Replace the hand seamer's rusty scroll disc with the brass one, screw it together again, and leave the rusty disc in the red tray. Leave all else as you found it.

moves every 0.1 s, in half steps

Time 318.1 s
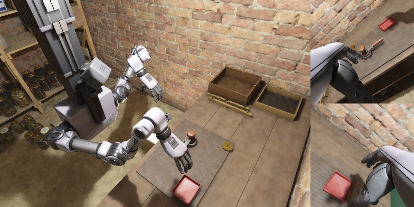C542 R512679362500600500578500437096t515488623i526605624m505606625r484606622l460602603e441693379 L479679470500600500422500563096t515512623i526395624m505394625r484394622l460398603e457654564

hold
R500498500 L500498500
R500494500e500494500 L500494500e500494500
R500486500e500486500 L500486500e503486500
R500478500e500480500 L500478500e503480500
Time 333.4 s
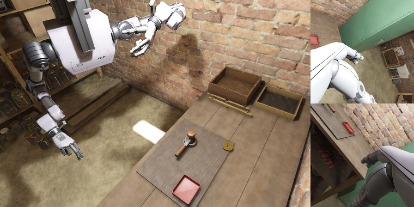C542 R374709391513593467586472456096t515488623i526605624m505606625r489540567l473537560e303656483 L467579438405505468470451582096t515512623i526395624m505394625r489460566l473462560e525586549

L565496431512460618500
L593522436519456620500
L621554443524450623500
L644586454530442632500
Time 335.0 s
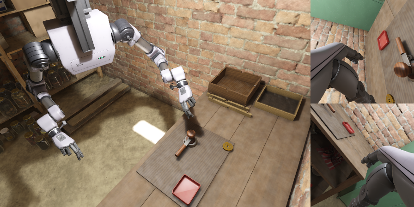C542 R374709391513593467586472456096t515488623i526605624m505606625r489540567l473537560e303656483 L537686440551581470526519595096t515512623i526395624m505394625r489460566l473462560e491654553

L469546493496480552500
L475532493496486538500
L482520498499490525500
L492508500499496511500
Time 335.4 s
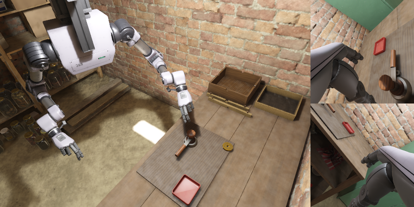C542 R374709391513593467586472456096t515488623i526605624m505606625r489540567l473537560e303656483 L531692439532590472511526596096t515512623i526395624m505394625r489460566l473462560e487659549

L497502500
L500502500500500500500
hold
hold
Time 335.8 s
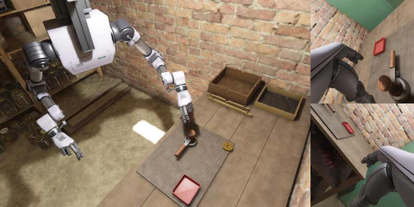C542 R374709391513593467586472456096t515488623i526605624m505606625r489540567l473537560e303656483 L531693439531591472511526596096t515512623i526395624m505394625r489460566l473462560e487659549

L504506496504502504500t500497501i500503501m500503500
Rt500502501i500499501m500498500 L508516491509506508500t500494501i499506501m500507500
Rt500505501i500495501m500495500 L512530481513512512500t500491501i499509501m500510500
Rt500508501i499492501m500492500 L516542473520516517500t500490501i499510500m500511500
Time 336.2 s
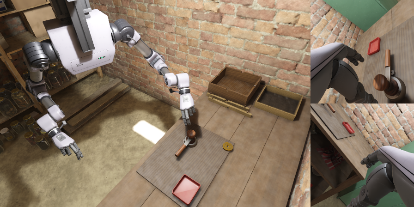C542 R374709391513593467586472456096t515490624i526603625m505604625r489540567l473537560e303656483 L532697437525594476514521597090t515506624i525401626m505400625r489460566l473462560e489661544

Rt500509501i499491500m500490500 L520548469523518520500t500489500i499510500m500511500
Rt500510500i500494499m500489500 L519550467524520521500t500489500i499510500m500511500
Rt500505500m500495500 L519554470524520521500t500490500i500504500m500505500
Rt500504500i500500499m500495500 L514552471522516518500t500496500i500503500m500505500
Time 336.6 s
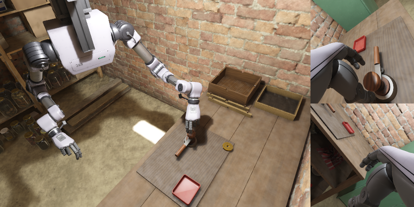C542 R374709391513593467586472456076t515501624i525592626m505592625r489540567l473537560e303656483 L536710430506600493527505596064t515492625i524413626m505413625r489460566l473462560e492666522

Rt500504500i500498499m500496500 L511550479518512514500t500497500i500504500m500504500
Ri500497500 L506548486511508509500m500503500
Rt500503500i500499500 L503538495t500497500i500501500
Rt500513500i500494501m500493500r500500498l500500498 L501524499501506499500t500487499i500505500m500506499r500500498l500500498
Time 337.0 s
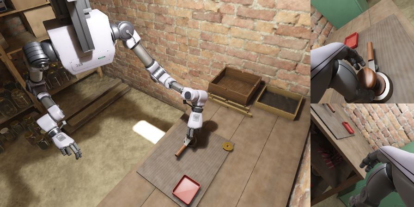C542 R374709391513593467586472456069t515505624i524590626m505589625r489540566l473537560e303656483 L537719428499600500533500595058t515489625i524416626m505416625r489460566l473462560e492667508

Rt499500500i500499500m500499500r500500499l500500499 L500512500500526500500t500498500i500501500m500502500r500501500l500500499
Rt500498500m500501500l500500501 L500504500500550500500t500502500m500499500r500500501l500500501
Rr500500501l500500501 L503498500500576500500t500506500r500500501l500500501
L503498500500594500500
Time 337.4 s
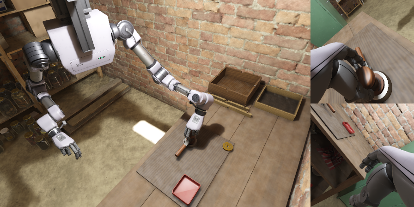C542 R374709391513593467586472456067t515506625i524588626m505588625r489540566l473537560e303656483 L537720428500600500563500577056t515488624i524418626m505417625r489460566l473462560e496663498

Rt500499500 L504498499500602500500
L500500500500600500500t500498500i500501500m500502500
L499498499500588500500t500495500
L499498501503566500500t500485499i500506499m500506499r500500498l500500498
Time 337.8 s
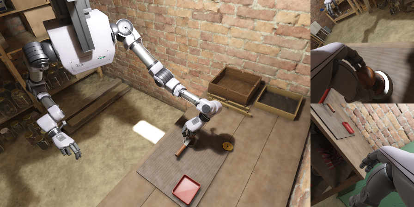C542 R374709391513593467586472456068t515505625i524589626m505588625r489540566l473537560e303656483 L537720428499600499599501517055t515488624i524418626m505418625r489460566l473462560e501651474

L499498501503538500500t500499500i500502500m500502500r500500499l500501500
L500498500r500500501l500500501
L499502501501502499500r500500501l500500501
Lt500499500i500502500m500501500
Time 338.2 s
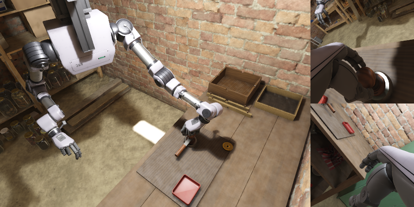C542 R374709391513593467586472456068t515505625i524589626m505588625r489540566l473537560e303656483 L537720428499600500600501500051t515487624i523420626m505420625r489460566l473462560e501646468

Lt500494500i499506500m500505500
Lt500490500i499509500m500508500
Lt499500500i499506500m500505500
Lt500494499i500503499m500502499
Lt501482497i499508498m500507498r500500497l500500498
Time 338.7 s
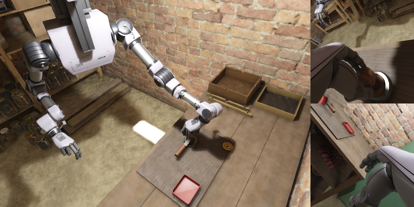C542 R374709391513593467586472456068t515505625i524589626m505588625r489540566l473537560e303656483 L537720428499600500600501500045t515484624i523424626m505424625r489460566l473462559e501647468

Lt502469492i499514497m500512496
Lt503468492i499516497m500514496r500500497l500500497
Lt503468491i499518496m500516495r500500497
Lr500500497l500500498
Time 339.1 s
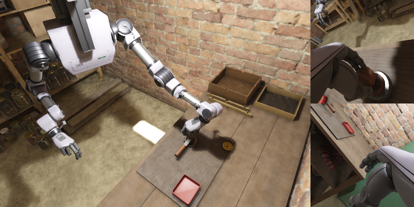C542 R374709391513593467586472456068t515505625i524589626m505588625r489540566l473537560e303656483 L537720428499600500600501500042t515482624i523425625m505424625r489460562l473462556e501646468

L500500500r500500497l500500498
Lr500499497l500500498
hold
Lr500499497l500499498
L500502500
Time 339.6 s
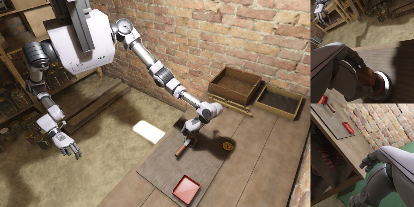C542 R374709391513593467586472456068t515505625i524589626m505588625r489540566l473537560e303656483 L537720428500600500600500500042t515481624i523425625m505424625r488459557l473462553e501646468

L500504500500496500500
L500504500500472500500r500499499l500499498
L500504500500444500500
L500506500501416499500
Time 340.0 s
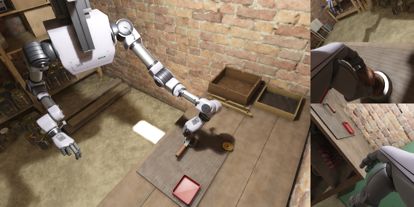C542 R374709391513593467586472456068t515505625i524589626m505588625r489540566l473537560e303656483 L537720428500600500596500529042t515481624i523424625m505424625r488458556l472461551e501652475

L500504500500398500500
L499504501497390500500
L499504501499388499500
L499504501500386500500
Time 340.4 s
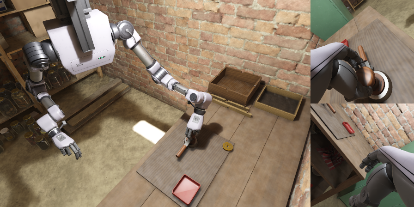C542 R374709391513593467586472456068t515505625i524589626m505588625r489540566l473537560e303656483 L537720428500600501554499584042t515481624i523425625m505424625r488458556l472461551e495665501

L499504501499388501500
L499504501499388499500
L500504500499388499500
L500504500499388499500
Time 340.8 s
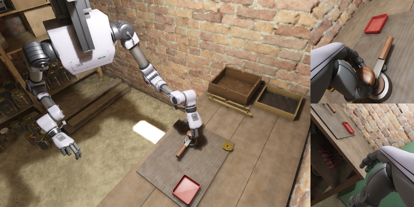C542 R374709391513593467586473456068t515505625i524589626m505588625r489540566l473537560e303656483 L537720428499600500464500593042t515481624i523425625m505424625r488458556l472461551e480673512

L500504500501388499500
L499504501501388499500
L499504501501386499500
L499504501501388499500
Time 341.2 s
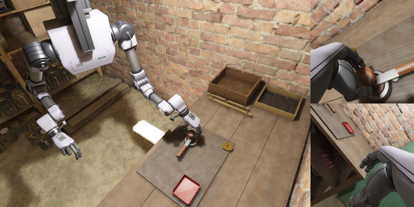C542 R374709391513593467586472456068t515505625i524589626m505588625r489540566l473537560e303656483 L537720427499600499407499536042t514481624i523425625m505424625r488458556l472461551e463677501

L499504501501386499500
L499504501503388500500t505469491r500499500l500499500
L499504501503388500500
L499504501503388500500
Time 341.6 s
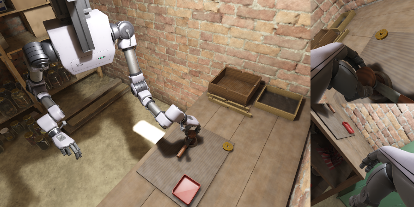C542 R374709391513593467586472456068t515505625i524589626m505588625r489540566l473537560e303656483 L538720427500600499410499456042t515482624i523425625m505424625r488457556l472460551e462673482

L499504501501388501500t503476494i499513497m500512497
L499504501501386501500t501492499i500505500m500504500
L499504501503390500500t499500500i500499500m500499500
L497504500503404500500t499500500
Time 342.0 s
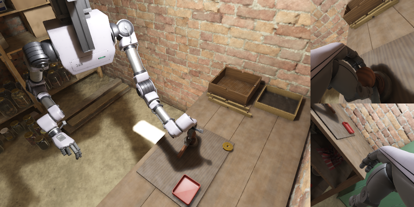C542 R374709391513593467586472456068t515505625i524589626m505588625r489540566l473537560e303656483 L538720427501600500470500404045t514483624i523423626m505423625r488457556l472460551e474661464

L496502501501426501500t501500500i500499500m500499500
L497500503501458501500t501500500
Lt501502500i500498500m500498500
Lt501507500i501494500m500494500r500502503l500501502
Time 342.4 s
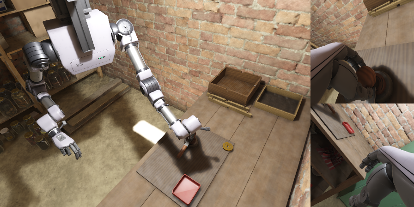C542 R374709391513593467586472456068t515505625i524589626m505588625r489540566l473537560e303656483 L537720428500600500496500400049t515486624i523421626m505421625r488457556l472460551e481653458

Li501494500r500502506l500501504
L500500500499502501500t500503500i500497500m500497500r500503507l500501504
L500500500499524501500t500499500i500501500m500501500r500501506l500501505
L500500500500554500500r500501504l500501504
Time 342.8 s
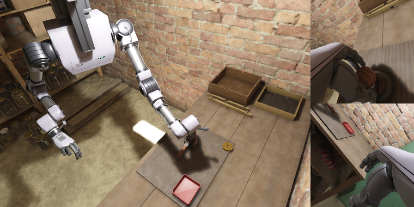C542 R374709391513593467586472456068t515505625i524589626m505588625r489540566l473537560e303656483 L538720428499600500483500401057t515489625i524417626m505418625r489460564l473461557e480655459

L499502499500582500500m500501500l500501503
L499502499499600499500l500501502
L500502500499606499500r500500501
L499502501500612500500
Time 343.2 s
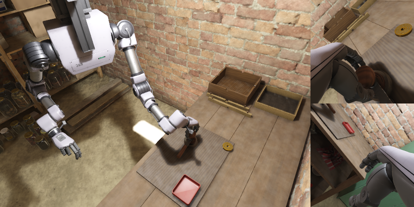C542 R374709391513593467586473456068t515505625i524589626m505588625r489540566l473537560e303656483 L537720427499600500421499439056t515489625i524418626m505418625r489460566l473463559e467668473

L500500500499614499500
L501498501499610499500
L500498500499612499500
L500500500497610500500
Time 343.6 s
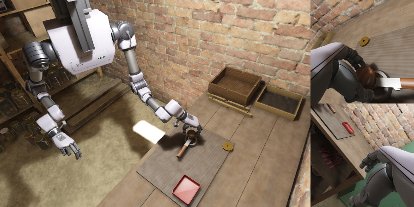C542 R374709391513593467586472456068t515505625i524589626m505588625r489540566l473537560e303656483 L537720428499600501402499518056t515489625i524418626m505418625r489460566l473463559e460676492

L500500500497612500500
L500498500497610500500
L500498500499612501500
L503500500497614503500
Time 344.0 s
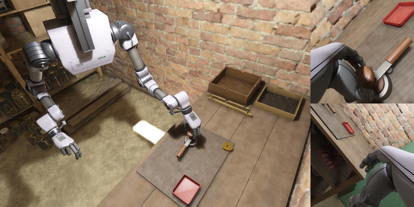C542 R374709391513593467586472456068t515505625i524589626m505588625r489540566l473537560e303656482 L537720428501600502447499585056t515489625i524418626m505418625r489460566l473463559e470676508

L503498500497612503500
L501498501497612503500
L500498500498612504500
L501498499498610504500
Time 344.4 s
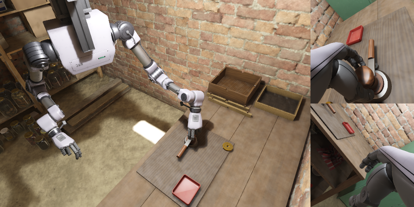C542 R374709391513593467586472456068t515505625i524589626m505588625r489540566l473537560e303656483 L537720428501600501528499596056t515489625i524418626m505418625r489460566l473463559e489669510

L503496497498610504500
L503496500500610503500
L503496500501610501500
L501498499501608501500t500499500i500501500m500501500
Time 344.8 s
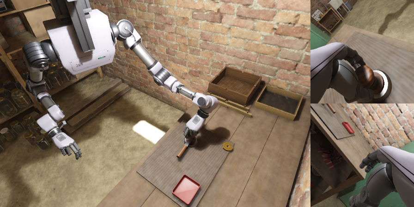C542 R374709391513593467586472456068t515505625i524589626m505588625r489540566l473537560e303656483 L538720428501600500584499554056t515489625i524418626m505418625r489460566l473463559e499659488

L499496499500594503500t500495500i500505500m500505500
L497494497503574503500t500492500i499508500m500508500
L497496500504520502500t500490500i499510500m500510500
L500496500503462500500t500499500i500501500m500501500
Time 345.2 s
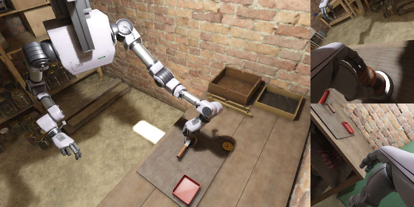C542 R374709391513593467586472456068t515505625i524589626m505588625r489540566l473537560e303656483 L538720428500600500599500514045t515484625i523424626m505424626r489460566l473463559e501649471

L500502506500422500500t501488498i500505499m500503499r500500499l500500499
L500502503500400500500t503476495i499511498m500509497r500500497l500500497
L499502501501390501500t503470492i499516497m500515496
L497502500500386503500m500515495r500500497
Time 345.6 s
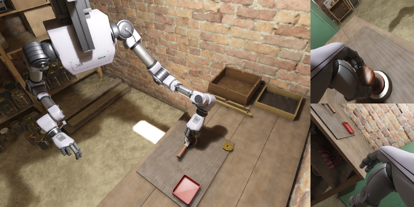C542 R374709391513593467586472456068t515505625i524589626m505588625r489540566l473537560e303656483 L538720428501600501565499576043t515481624i523423626m505423625r489460563l473463557e498662494

L497502500499384501500t504469491i498519496m500517495r500500497l500500498
L497502500497388500500l500500498
L499504499497386500500r500500497l500500498
L499504499499386501500r500499497l500499498
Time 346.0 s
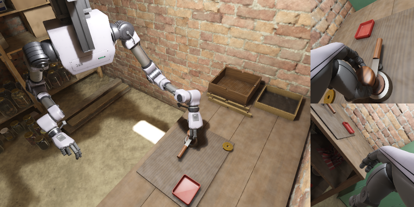C542 R374709391513593467586472456068t515505625i524589626m505588625r489540566l473537560e303656483 L538720428500600501487499599042t515481624i523424626m505424625r489460560l473463555e485670512

L500504500500388500500
L500504500499386499500r500499498l500499498
L500504500499386499500
L500504500500388500500r500499498l500499498
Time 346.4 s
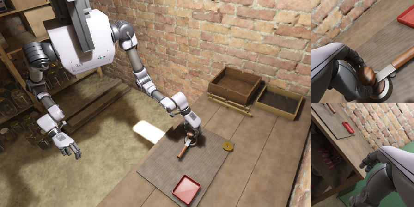C542 R374709391513593467586472456068t515505625i524589626m505588625r489540566l473537560e303656483 L538720428499600500418499557042t515481624i523424626m505424625r488459557l473461552e467677506

L499504499501388499500
L499504499501386499500
L500504500501386499500
L501504499503386500500
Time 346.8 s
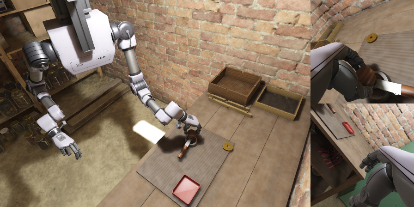C542 R374709391513593467586472456068t515505625i524589626m505588625r489540566l473537560e303656483 L538719428499600499401499488042t515482624i523424626m505424625r488458556l472461551e461675488

L501504499503386500500
L500504500501386499500t503474493i499514497m500513496r500499500l500499500
L500504500501384499500t501490498i500505499m500505499
L500504500501388501500t501500500i500499500m500499500r500501500l500501500
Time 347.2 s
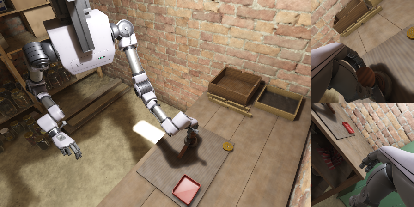C542 R374709391513593467586472456068t515505625i524589626m505588625r489540566l473537560e303656483 L538720428500600499443500418043t514483624i523424625m505424625r488457556l472460551e470665469

L499502501501406501500t501500500r500501500l500501500
L499502501501424501500t501500500i500499500
L499502501501454501500t501500500i500499500m500499500
Lt501501500i500498500m500498500
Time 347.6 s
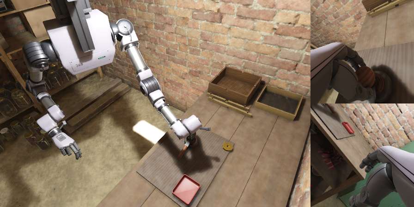C542 R374709391513593467586472456068t515505625i524589626m505588625r489540566l473537560e303656483 L538720428500600500496500400048t514485624i523422626m505422625r488458556l472461551e481654458

Lt501506500i501494500m500494500r500501502l500500502
Lr500501505l500501505
L500498500500502500500t500504500i500498500m500497500r500501505l500502505
L500498500500524500500t500500501m500501500r500501506l500501505
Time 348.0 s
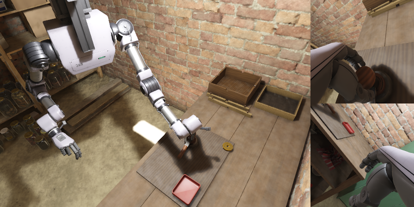C542 R374709391513593467586472456068t515505625i524589626m505588625r489540566l473537560e303656483 L538720428500600500494500400058t515490624i524417626m505417625r489460561l473462556e481653458

L500500500500554500500t500499500r500500505l500500504
L497502500500582500500t500498500r500500504
L499502499499600499500
L500502500499610499500r500500501
